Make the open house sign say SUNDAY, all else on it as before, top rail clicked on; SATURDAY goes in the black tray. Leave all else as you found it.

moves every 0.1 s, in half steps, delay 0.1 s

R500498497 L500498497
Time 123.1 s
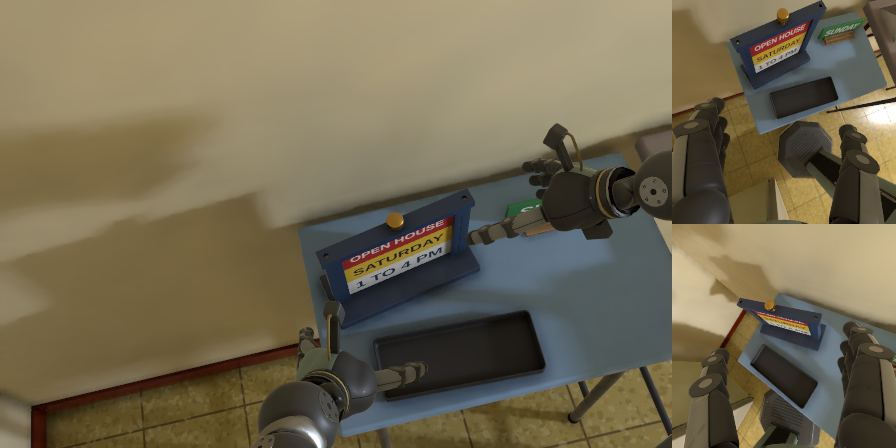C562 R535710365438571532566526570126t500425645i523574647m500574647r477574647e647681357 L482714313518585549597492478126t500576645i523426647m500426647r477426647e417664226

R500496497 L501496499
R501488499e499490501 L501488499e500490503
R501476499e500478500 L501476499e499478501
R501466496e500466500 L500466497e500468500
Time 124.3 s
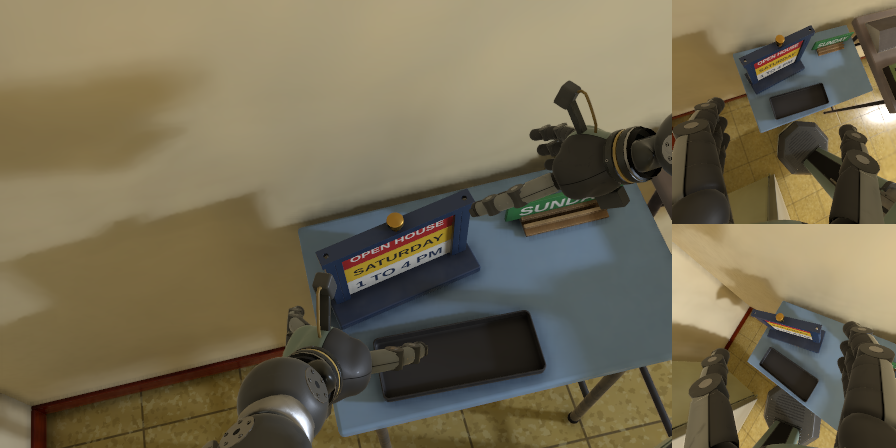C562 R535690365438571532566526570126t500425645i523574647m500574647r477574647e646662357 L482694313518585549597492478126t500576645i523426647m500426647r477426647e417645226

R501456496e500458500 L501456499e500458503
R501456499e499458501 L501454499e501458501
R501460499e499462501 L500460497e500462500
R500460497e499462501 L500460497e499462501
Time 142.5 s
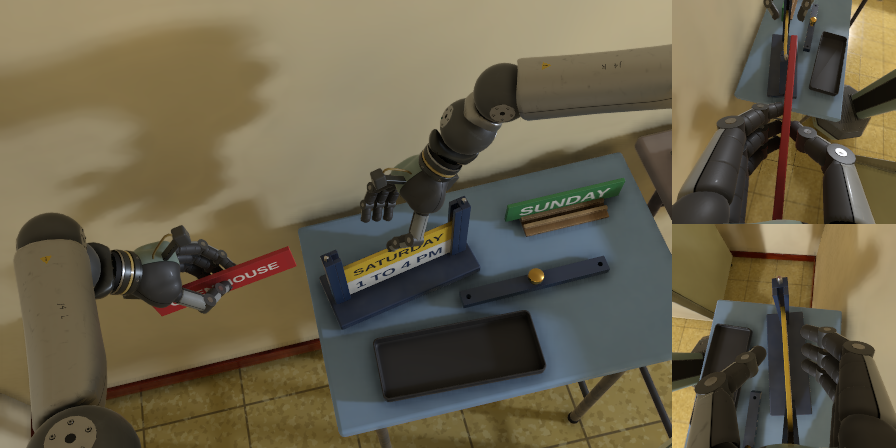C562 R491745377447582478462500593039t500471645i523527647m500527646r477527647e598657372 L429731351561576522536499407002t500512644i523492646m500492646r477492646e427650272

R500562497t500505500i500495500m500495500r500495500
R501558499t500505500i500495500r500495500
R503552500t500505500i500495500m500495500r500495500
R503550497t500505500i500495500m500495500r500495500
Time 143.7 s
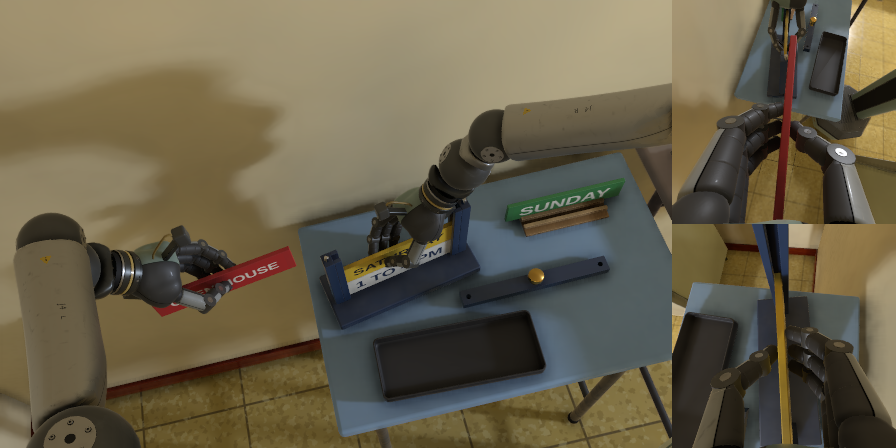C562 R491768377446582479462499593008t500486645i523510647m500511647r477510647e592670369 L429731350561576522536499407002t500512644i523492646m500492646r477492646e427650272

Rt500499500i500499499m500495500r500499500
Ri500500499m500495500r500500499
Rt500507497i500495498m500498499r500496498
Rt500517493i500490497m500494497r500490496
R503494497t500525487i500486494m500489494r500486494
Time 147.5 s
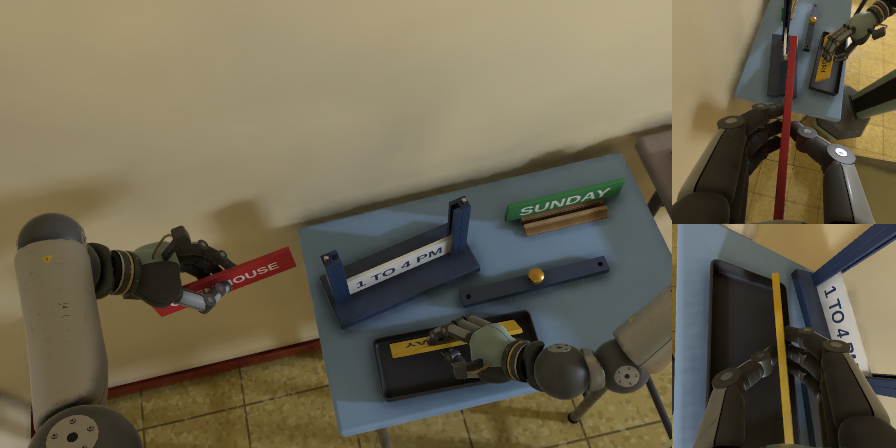C562 R513784341435563542489438578002t500488644i523507647m500507646r477507646e618701349 L429731350561576522536499407002t500512644i523493646m500493646r477493646e427650273

R501506499501500501500
hold
R501498499
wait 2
R500506503501502499500t500517492i500489495m500491496r500489496
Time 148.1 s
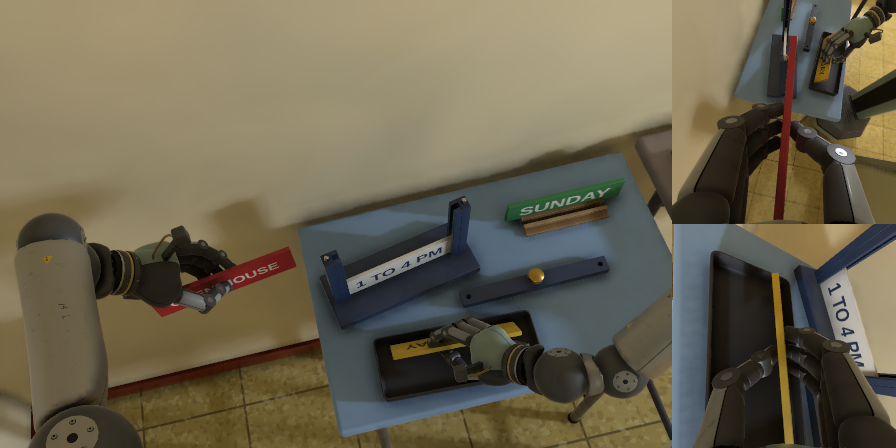C562 R513786341435563542490437577002t500488644i523507647m500507646r477507646e617703348 L429731350561576522536499407002t500512644i523493646m500493646r477493646e427650273

R500510506500504497500t500505498i500497499m500497499r500497499e487502502
R502508504t500499500i500501500m500501500r500501500
hold
R501500496i500501500m500501500
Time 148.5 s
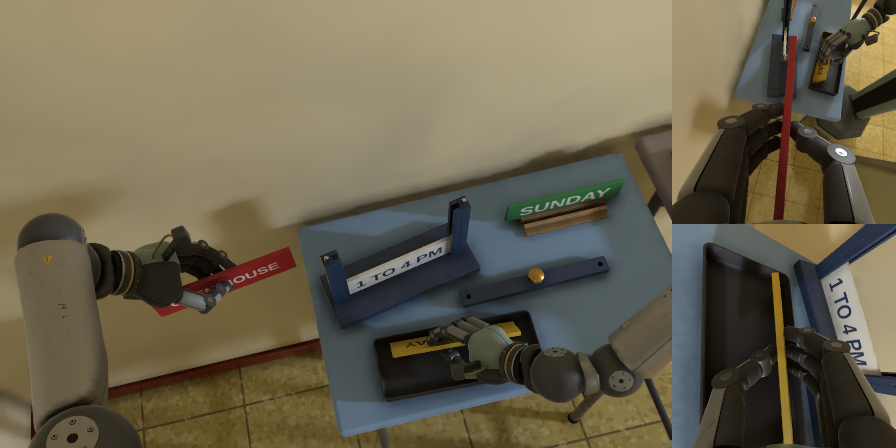C562 R513788343436564544490437577005t500486645i523508647m500509647r477509647e616703348 L429731350561576522536499407002t500512644i523493646m500493646r477493646e427650273

R502498491496500499500t500500499i500501500m500501500r500500499
R504498490491500498500t500497500i500503500m500503500r500503500
R504498490489502498500t500492500i500509500m500509500r500510500
R504500490486500498500t500487500i500512500m500511500r500514499
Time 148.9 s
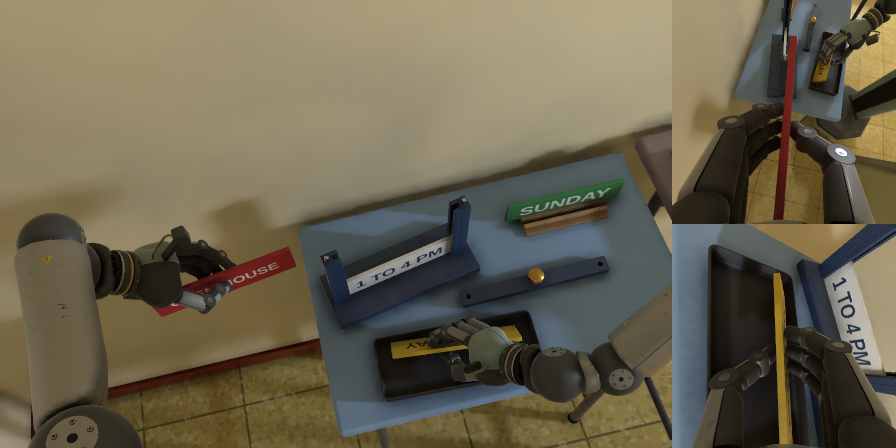C562 R513788341437566541490440579008t500485645i523510647m500510647r477510647e616703348 L429731350561576522536499407002t500512644i523493646m500493646r477493646e427650273

R504500490483500498500t500488500i500514500m500513500r500514500
R501498493481500497500t500488500i500513500m500513500r500512500
R501494493481500497500 Lt500479490i500514493m500515493
R501482496489500498500
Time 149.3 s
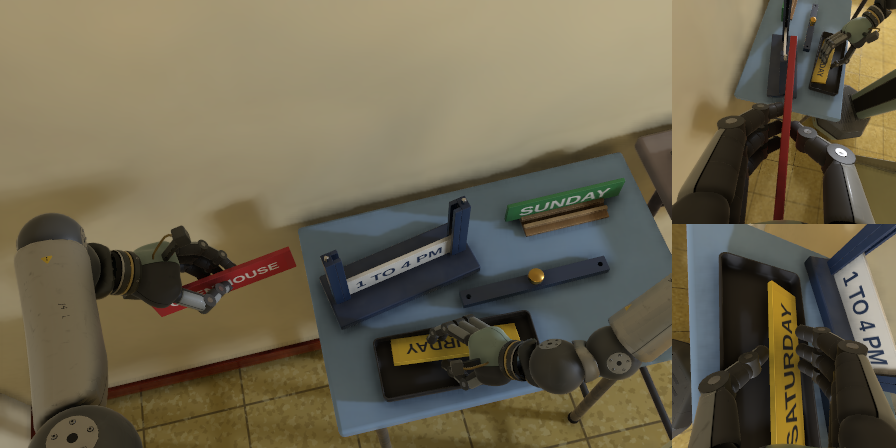C562 R514788340438571533489450586034t500472645i523524647m500523647r477525647e619700350 L429731350561576522536499407002t500512644i523493646m500493646r477493646e427650273

R504470498493500499500t500498500e508476515
R504446501493498499500t500501500e516464522
R507428507491498498500e527454524
R524426524489498498500e544438526
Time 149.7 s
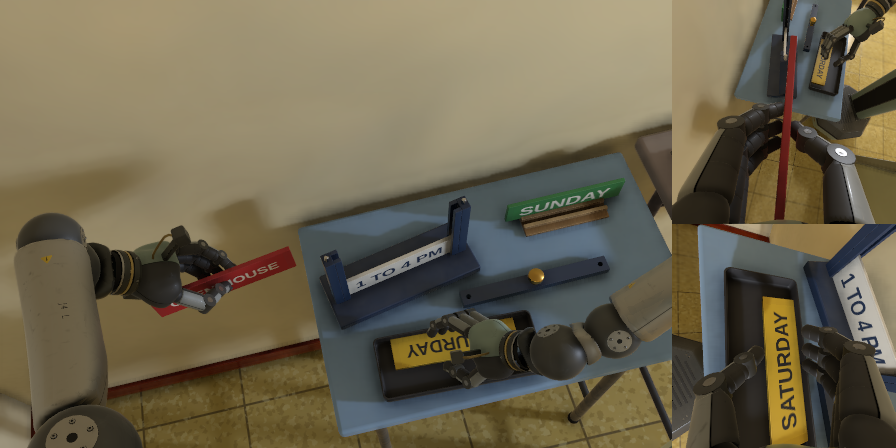C562 R514781339439574528488457590044t500468645i523528647m500529647r477529647e622695353 L429731350561576522536499407002t500513645i523493646m500493646r477493646e427650273

R544438544486496498500e558426522
R562460563484496500500e564426512
R572484572486498498500
R574494576484498497500
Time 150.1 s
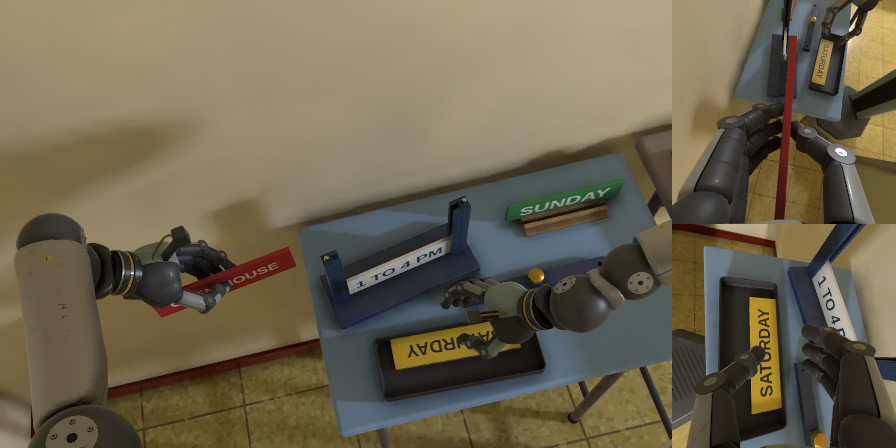C562 R522769348440577519486466593043t500469645i523529647m500529647r477529647e634680357 L429731350561576522536499407002t500513645i523493646m500493646r477493646e427650273

R573496575484498497500
R571496574486498498500
R571494574487498499500
R573496575487496497500e524464494
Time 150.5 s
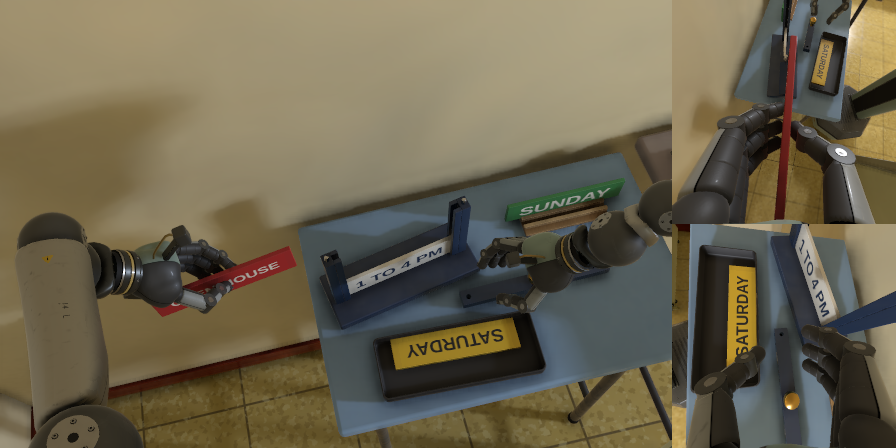C562 R539768365441580510484477596043t500469645i523529647m500529647r477529647e646669355 L429731350561576522536499407002t500513645i523493646m500493646r477493646e427650273

R573496575487496497500e514468499
R569496577486498498500
R566500580486498498500
R559502584487498497500
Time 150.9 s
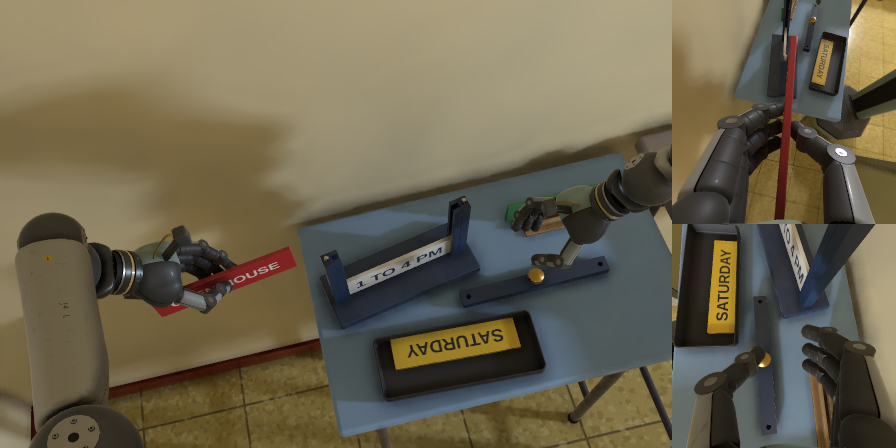C562 R555767381442581500482487598043t500469645i523529647m500529647r477529647e651662353 L429731350561576522536499407002t500513645i523493646m500493646r477493646e427650273

R549504586490498496500
R539508583491498498500
R533508577491498498500
R520506555494498498500
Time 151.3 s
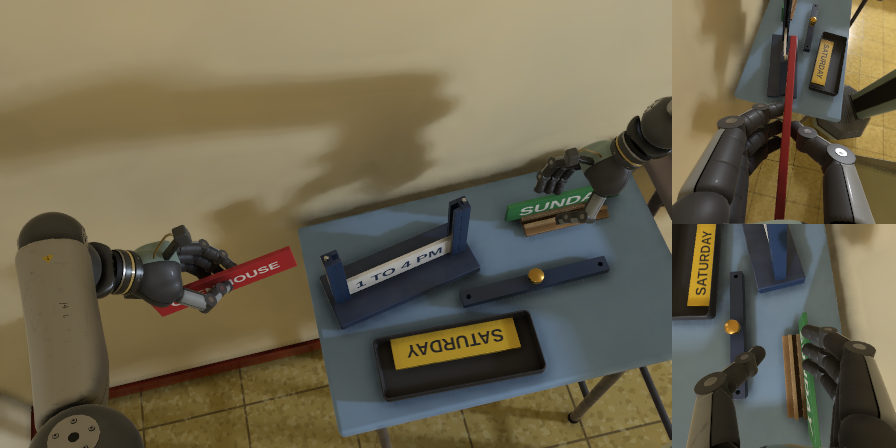C562 R566768400443582492480496598043t500469645i523529647m500529647r477529647e646663357 L430731351560577522536499407002t500513645i523493646m500493646r477493646e427650273

R511504533
R505500512500500500500
R503498500
hold
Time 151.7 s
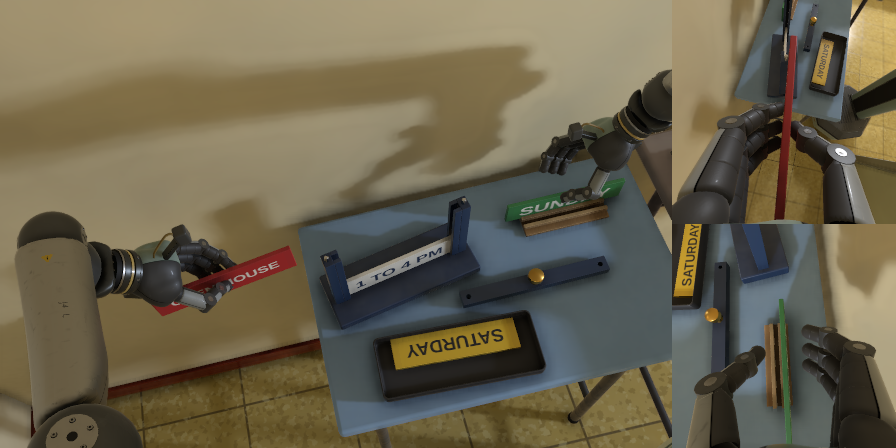C562 R569769409444582488480500598043t500469645i523529647m500529647r477529647e640665360 L429731351561576522536499407002t500513645i523493646m500493646r477493646e427650273

hold
hold
R499498499
R499502499t500504500i500496500m500496500r500496500
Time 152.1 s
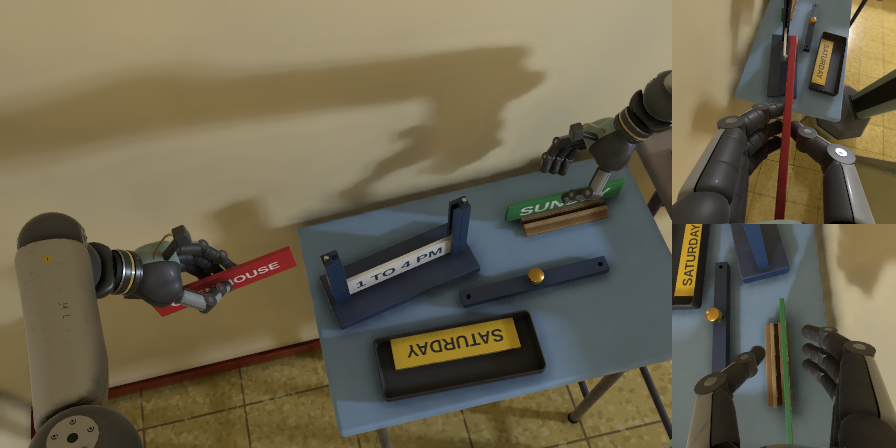C562 R569770409444582489480500598043t500469645i523529647m500529647r477529647e639665360 L429731351561576522536499407002t500513645i523493646m500493646r477493646e427650273

R500510497t500505500i500494500m500495500r500495500
R498524496t500505500m500495500r500495500
R497540497t500505500i500494500m500495500r500495500
R497548497t500505500i500494500m500495500r500495500e464526511
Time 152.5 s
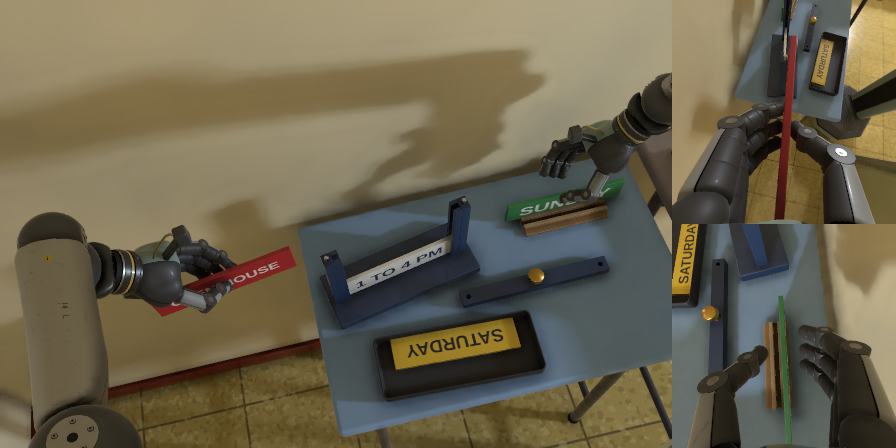C562 R569773409444582489480500598035t500473645i523524647m500525647r477525647e638667360 L429731351560576522536499407002t500513645i523493646m500493646r477493646e427650273

R498548496500500497500t500505500i500494500m500495500r500495500
R500536497t500505500i500494500m500495500r500495500
R501528496t500505500i500494500m500495500r500495500
R500514497t500505500i500494500m500495500r500495500
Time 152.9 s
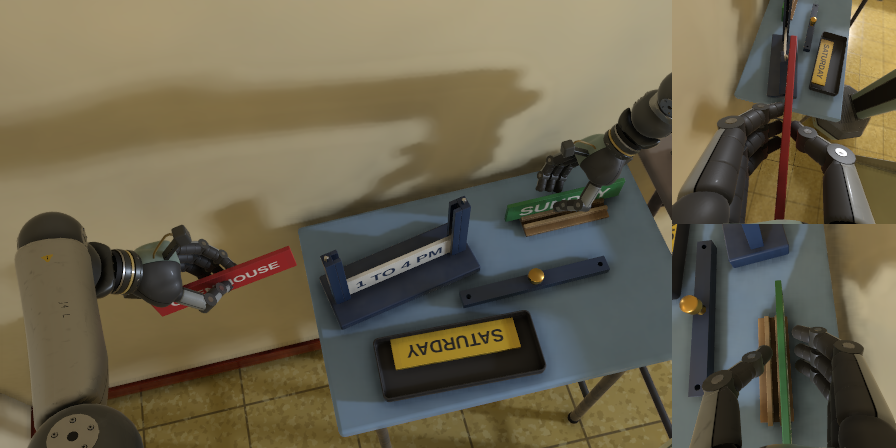C562 R569783409445582488480500598024t500478645i523517647m500519647r477519647e632672362 L429731351561576522536499407002t500513645i523493646m500493646r477493646e427650273

Rt500505500i500494500m500495500r500495500
Rt500505500i500494500m500495500r500495500
R500498497t500505500i500494500m500495500r500495500
Rt500505500i500494500m500495500r500494500
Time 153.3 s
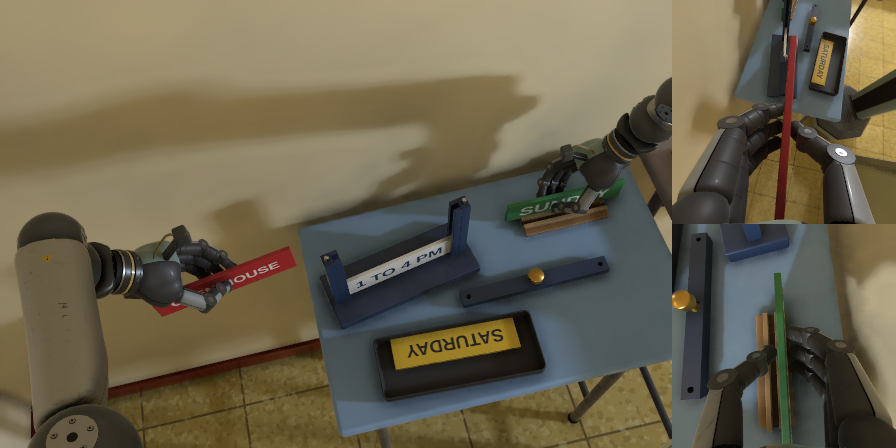C562 R569785409445582488480500598013t500483645i523511647m500514647r477514647e631674361 L429731351561576522536499407002t500513645i523493646m500493646r477493646e427650273

Rt500505500m500495500r500494500
Rt500501500i500499500m500495500r500499500
Rt500500499i500499499m500494500r500500499
Rt500511495i500492497m500496498r500494497
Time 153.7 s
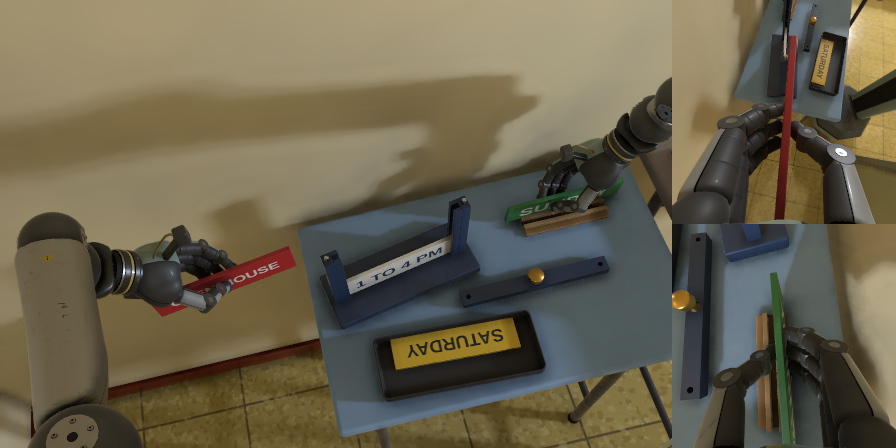C562 R569785409445582488480500598006t500486646i523507648m500509647r477510648e631674361 L429731351561576522536499407002t500513645i523493646m500493646r477493646e427650273

Rt500521490i500488494m500492495r500488495
Rt500528485i500485493m500488493r500485494
hold
R500490497i500485493 Lr500515493
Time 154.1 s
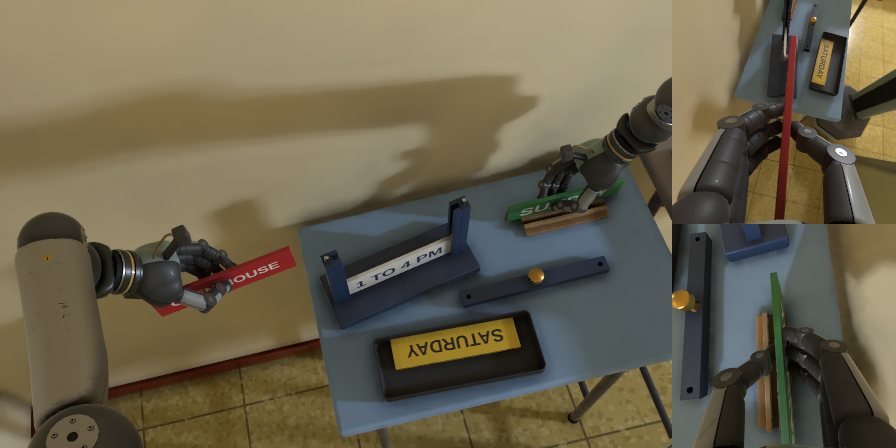C562 R569785409445583488480500598003t500487645i523506647m500508646r477508646e631674361 L429731351561576522536499407002t500513645i523493646m500493646r477493646e427650273

R500478497t500525486
R500458497
R501438496
R500434497
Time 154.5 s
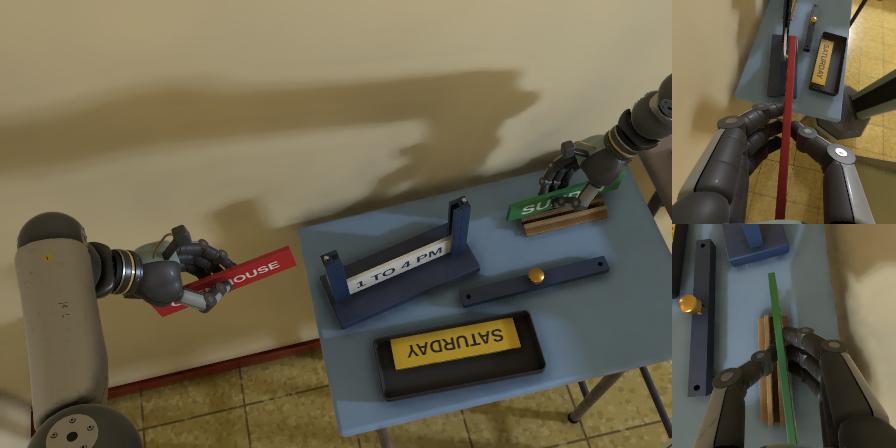C562 R569781409445583489480500598002t500488644i523506647m500508646r477509647e633671361 L429731351561576522536499407002t500513645i523493646m500493646r477493646e427650273

R500450497
R500472497
R499486499
hold
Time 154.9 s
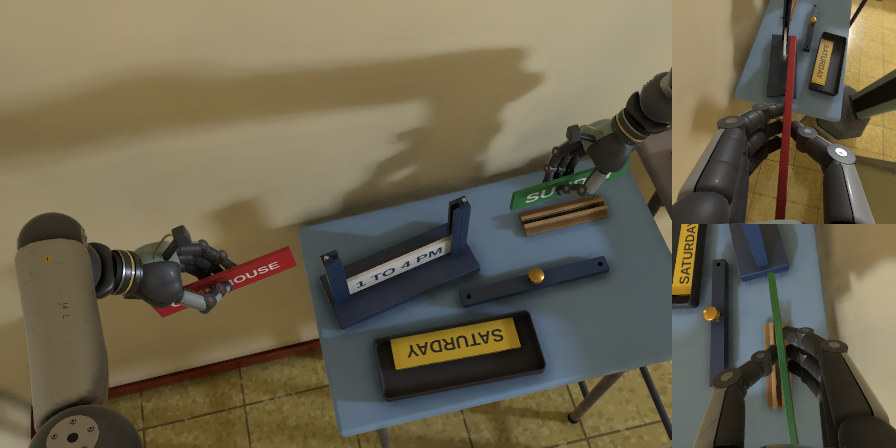C562 R569770409445583489480500598002t500488644i523506647m500508646r477509647e638665361 L430731350561576522536499407002t500513645i523493646m500493646r477493646e427650273

Rt500524487r500485493
hold
hold
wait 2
R498498496
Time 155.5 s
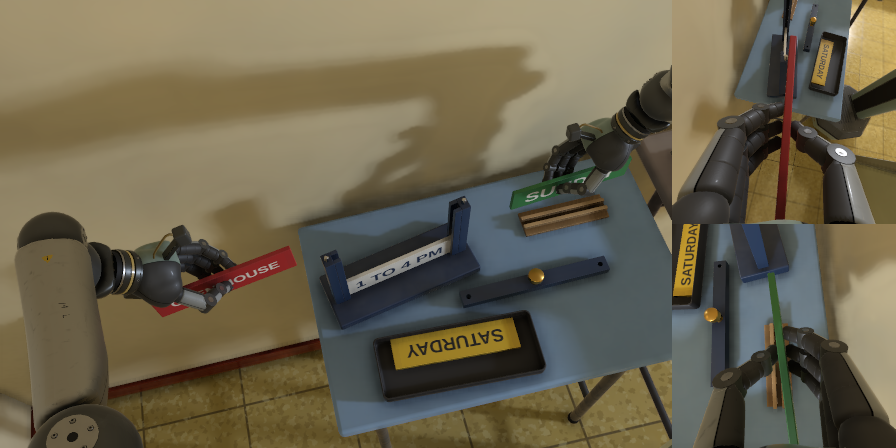C562 R569770409445583488480500598002t500488644i523506647m500508646r477509647e638665361 L429731351561576522536499407002t500513645i523493646m500493646r477493646e427650273

hold
hold
R500496497
R500494497
R497484497501500501500
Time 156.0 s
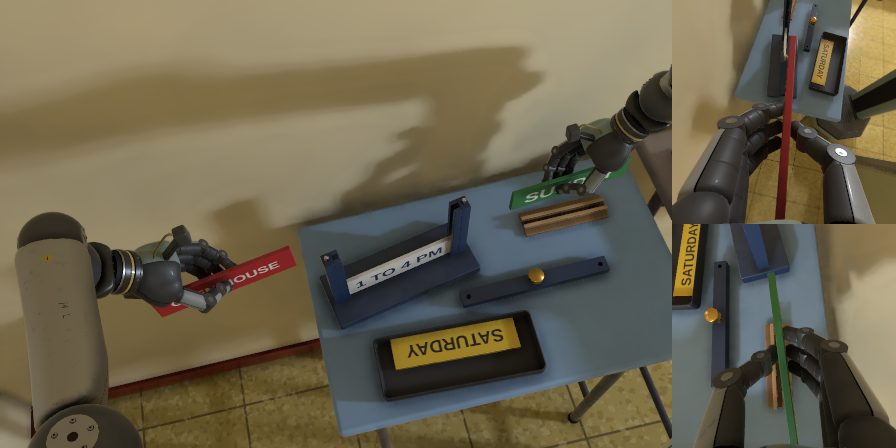C562 R569770409445583488480500598002t500488644i523506647m500508646r477509647e639665361 L429731351561576522536499407002t500513645i523493646m500493646r477493646e427650273

R496470496
R491446492504498501500
R487424491506496502500
R481406488507496504500e527458494
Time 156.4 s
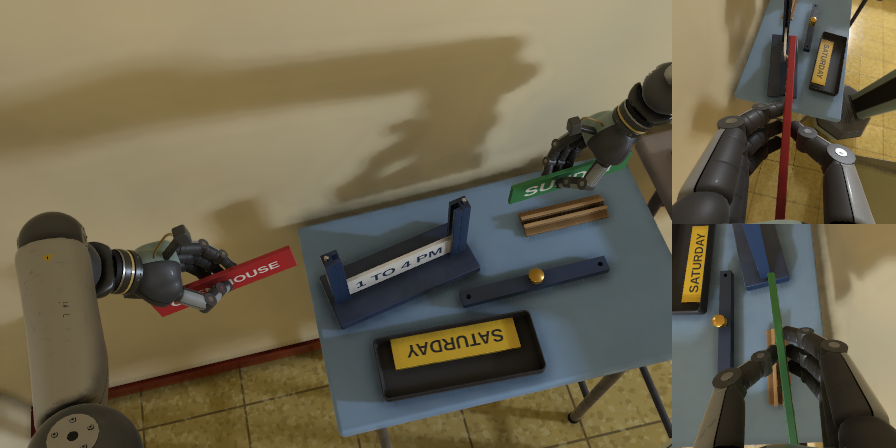C562 R567762408444582490479498598002t500488644i523506647m500508646r477509647e642662359 L429731351561576522536499407002t500513645i523493646m500493646r477493646e427650273

R475400489507496504500
R466402484507496504500
R455408479510496504500
R440422471510496504500
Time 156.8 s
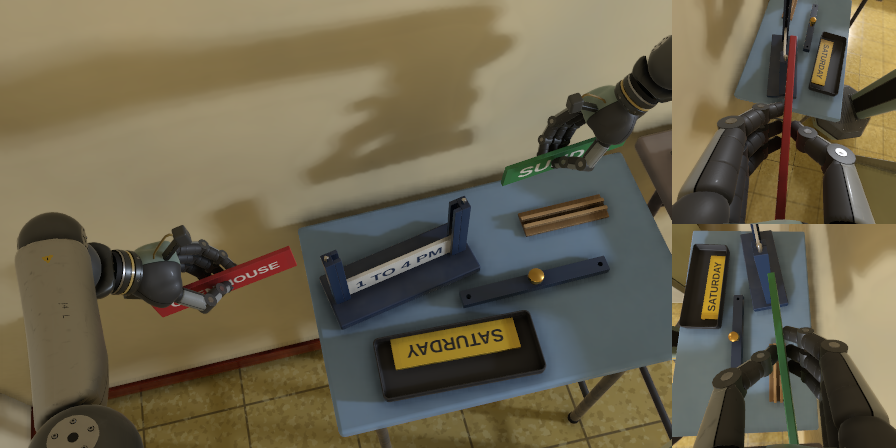C562 R560739405442581494476490597002t500488644i523506647m500508646r477509647e650653356 L430731350561576522536499407002t500513645i523493646m500493646r477493646e427650273

R427436465507496504500
R414454459507496504500
R409470455506496502500
R408486453506498502500e456504528
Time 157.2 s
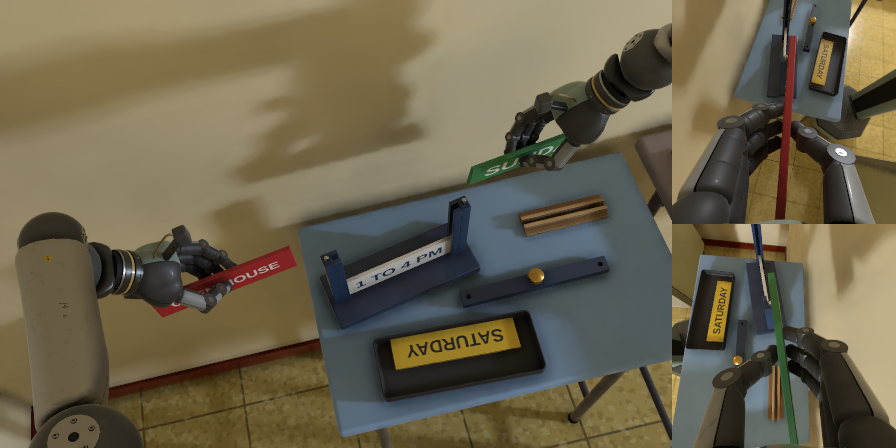C562 R544729398440580497474484595002t500488644i523506647m500508646r477509647e648652357 L430731350561576522536499407002t500513645i523493646m500493646r477493646e427650273

R405494453504498504500m500487494r500484493e449506530
R407496455504498504500
R408498453506498502500
R406498452506496502500
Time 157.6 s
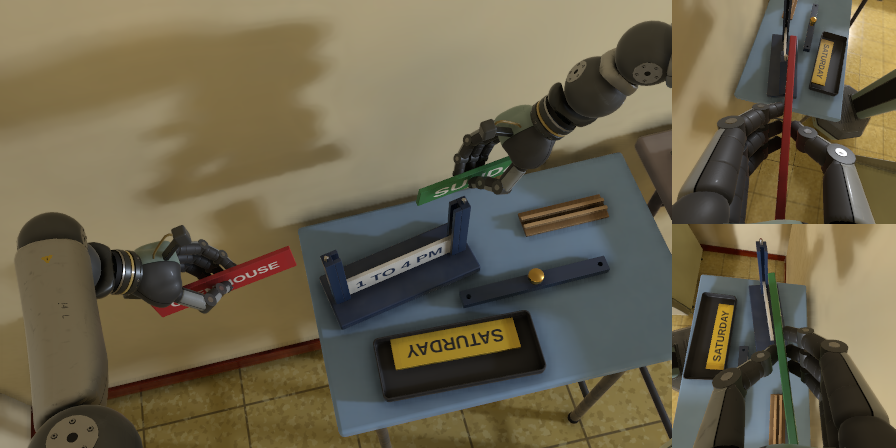C562 R524728389439579498473480594002t500488644i523506647m500508646r477508647e638653363 L429731351561576522536499407002t500513645i523493646m500493646r477493646e427650273

R408500453506496502500
R414506459506498502500e425512524
R418512463
R428520473503500503500
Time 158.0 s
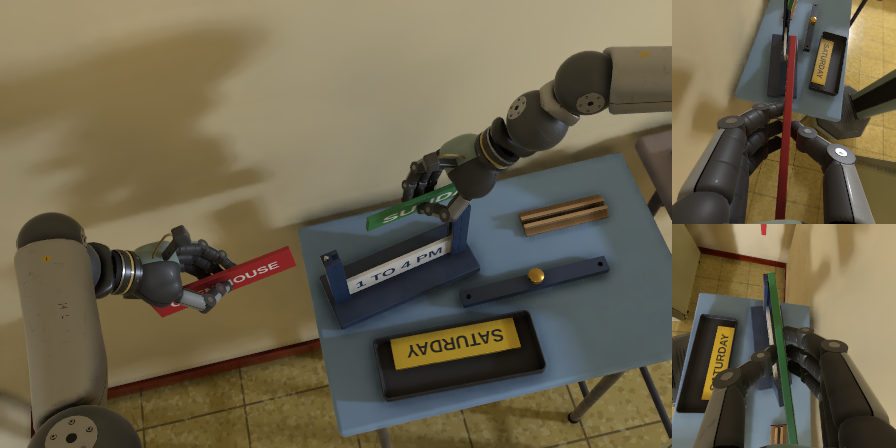C562 R504729380438578500471477593002t500488644i523506647m500508646r477508647e624657369 L429731351561576522536499407002t500513645i523493646m500493646r477493646e427650273

R441530480
R458526487
R474516493
R490508496
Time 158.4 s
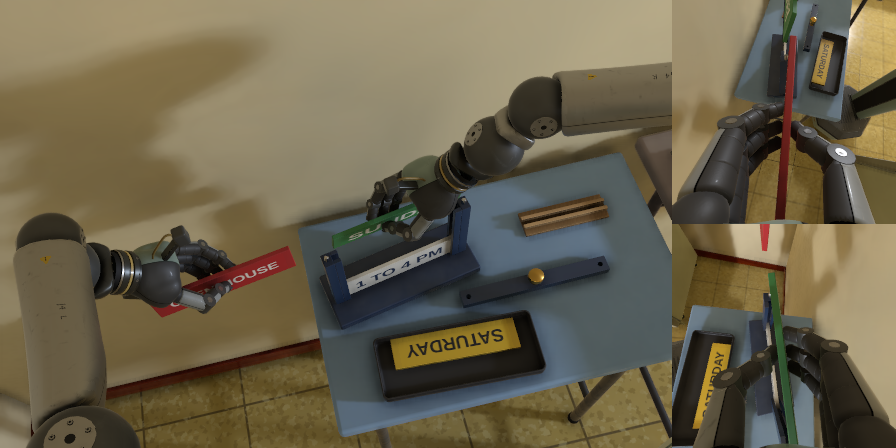C562 R492735376437578501471475593002t500488644i523506647m500508646r477508647e611661371 L429731351561576522536499407002t500513645i523493646m500493646r477493646e427650272

hold
hold
hold
hold
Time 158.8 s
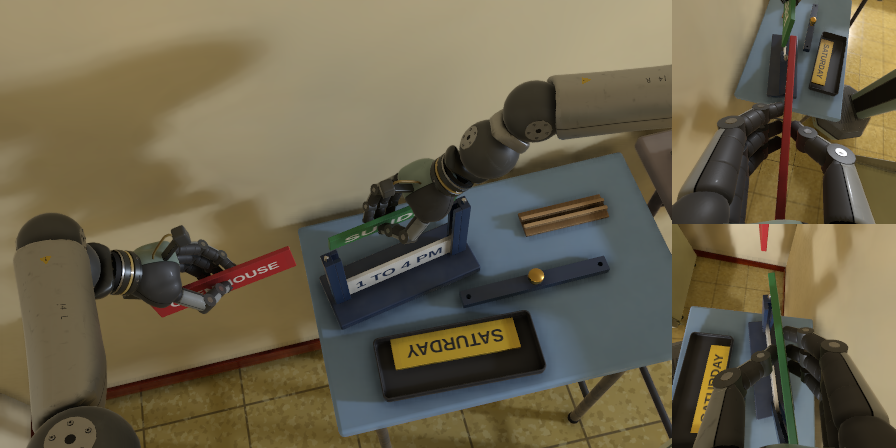C562 R491736376437578501471475592002t500488644i523506647m500508646r477508647e610662371 L429731350561576522536499407002t500513645i523493646m500493646r477493646e427650272

hold
hold
R503498500t500523488r500484492
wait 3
R503496497497500495500
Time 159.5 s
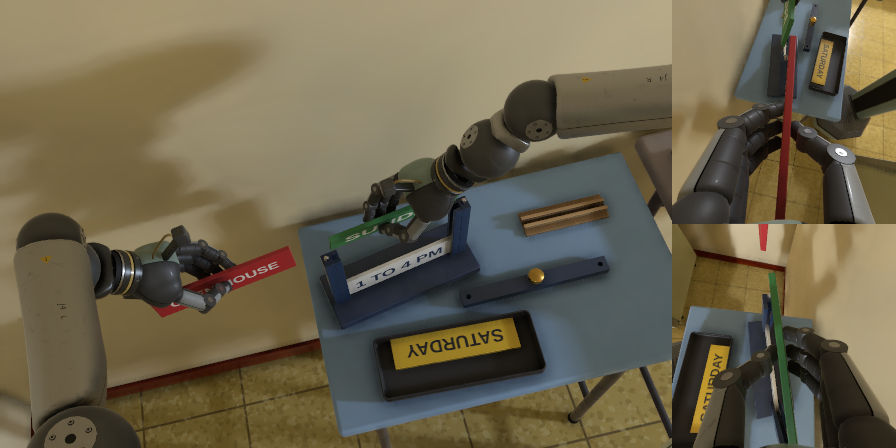C562 R491736376437578501471475593002t500488644i523506647m500508646r477508646e610662371 L429731350561576522536499407002t500513645i523493646m500493646r477493646e427650272

R504496496495498490500
R501508496
R503520497500500497500
R503522497
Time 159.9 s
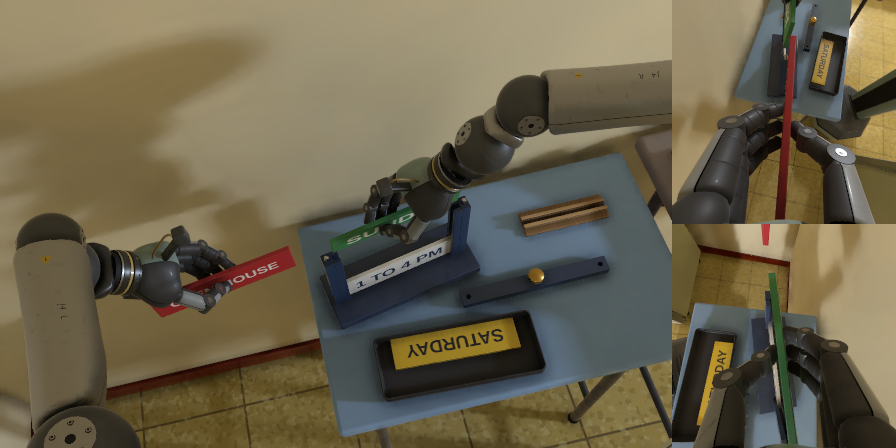C562 R491737376441580499469479593002t500488644i523506647m500508646r477508646e608661371 L429731350561576522536499407002t500513645i523493646m500493646r477493646e427650272

R501518499e490506499
R503512497497500500500e492500501
R502504494496500499500
R504504493494500498500
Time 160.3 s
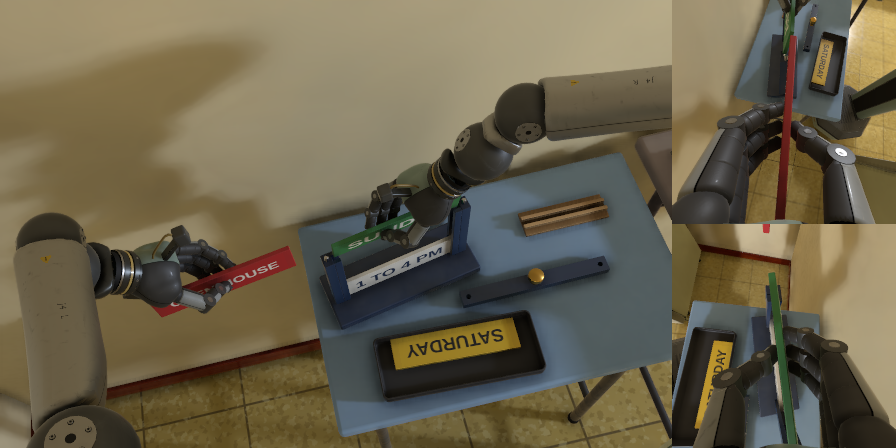C562 R491740376441580498469480593002t500488644i523506647m500508646r477508646e607662371 L429731350561576522536499407002t500513645i523493646m500493646r477493646e427650273

R504506496493500496500
R501506501487500494500
R499508504483500493500
R499506501487500494500
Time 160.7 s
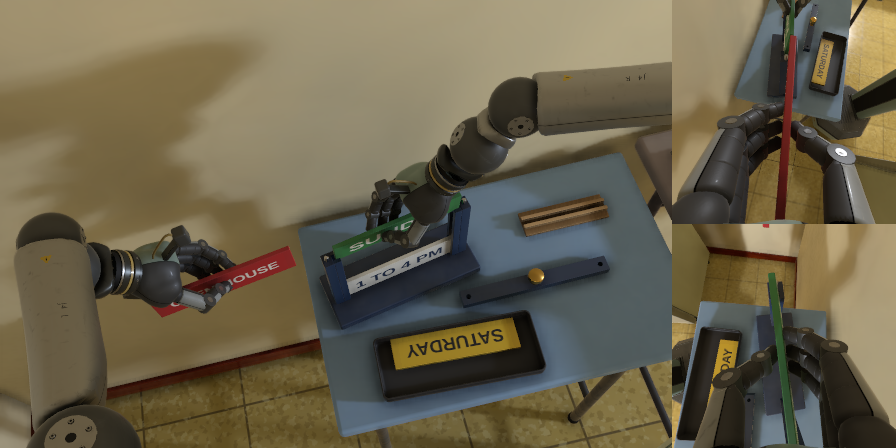C562 R491742376444582491469488594002t500488644i523506647m500508646r477509647e605662371 L429731351561576522536499407002t500513645i523493646m500493646r477493646e427650273

hold
hold
hold
R501506499496500499500
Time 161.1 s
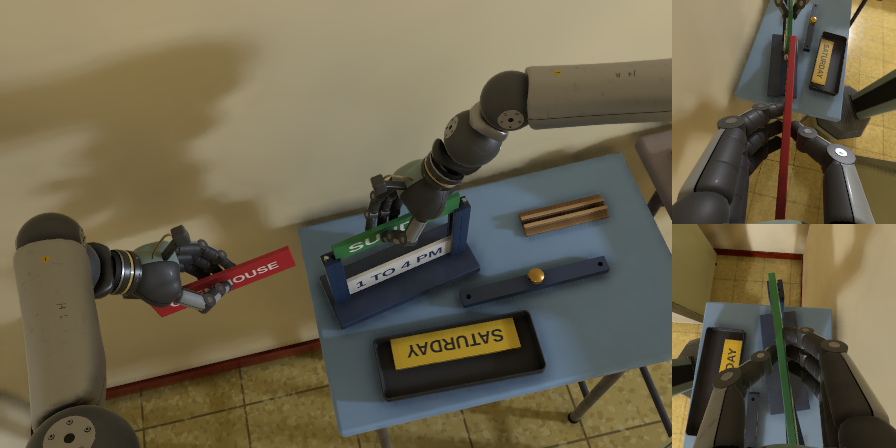C562 R491743376445583488469493595002t500488644i523506647m500508646r477509647e602663371 L429731351561576522536499407002t500513645i523493646m500493646r477493646e427650272

R500518500494500498500
R500536500494500498500
R501554501494500498500r500483492
R501568499
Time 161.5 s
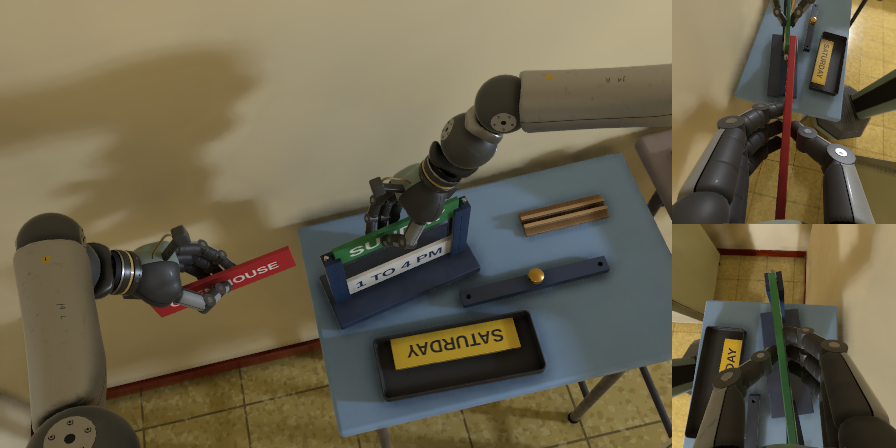C562 R491749377446583485469497595002t500488644i523506647m500508646r477508646e600665371 L429731350561576522536499407002t500513645i523493646m500493646r477493646e427650272

R501574499e478534489
R503564497e478528491
R504552498
R503536497
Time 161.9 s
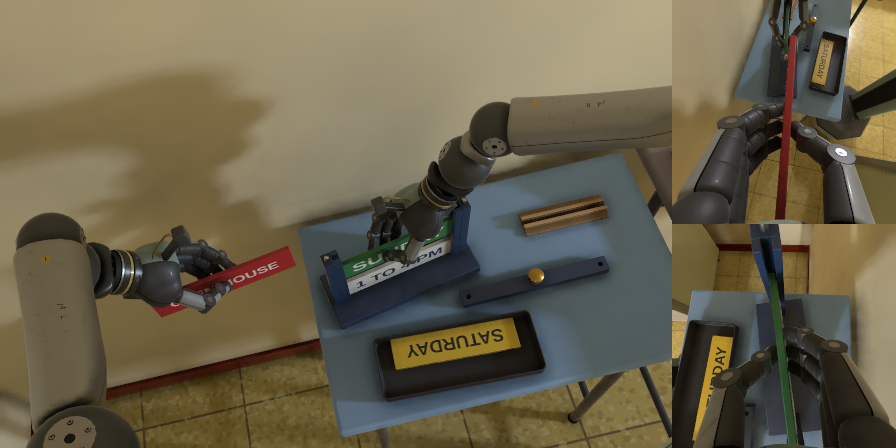C562 R491764377447583484468498595002t500488644i523506647m500508646r477508646e596671369 L429731351561576522536499407002t500513645i523493646m500493646r477493646e427650272

R500520497
R501508499
hold
hold
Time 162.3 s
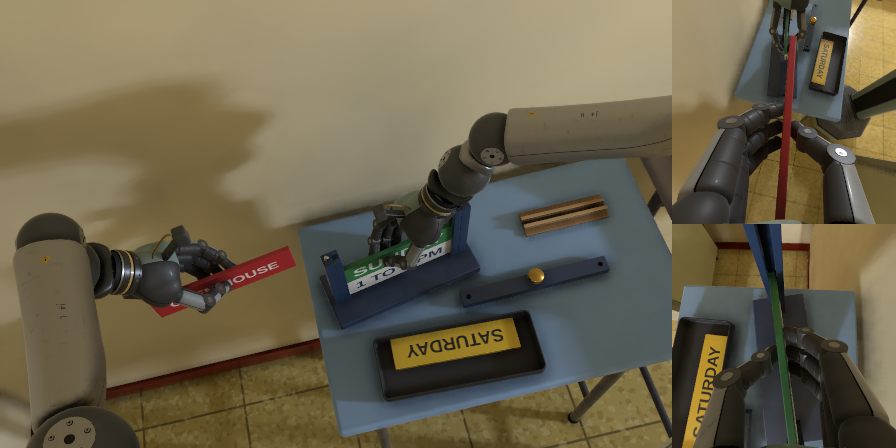C562 R491768377447583484468498595002t500488644i523506647m500508646r477508646e595675368 L429731350561576522536499407002t500513645i523493646m500493646r477493646e427650272

hold
Rt500514494i500495498m500491496r500494498
Rt500501502i500514505m500509503r500511504
Rt500470508i500551505m500533507r500551505
R501500499t500443503i500583490m500559502r500585487
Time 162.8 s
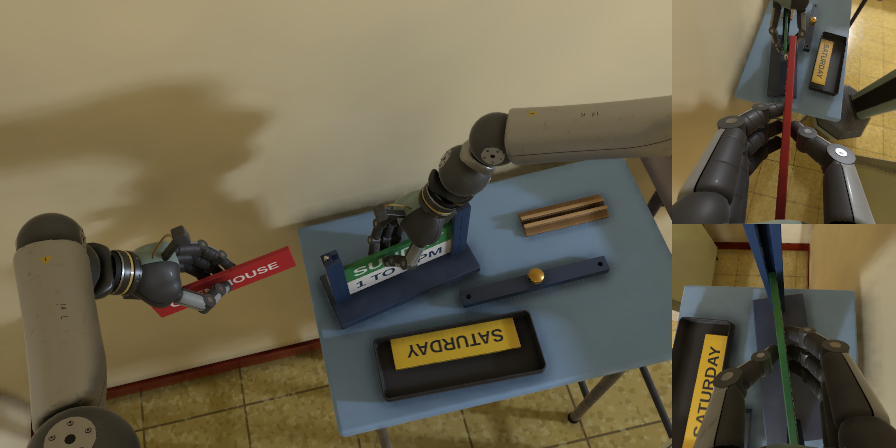C562 R491768377447583484468498595007t500487645i523513650m500512648r477514649e595675368 L429731350561576522536499407002t500513645i523493646m500493646r477493646e427650272

Rt500445499i500573483m500548499r500572484
Rt500460494i500545481m500536494
Rt500478494i500518488m500518495r500514492
Ri500510492r500512491
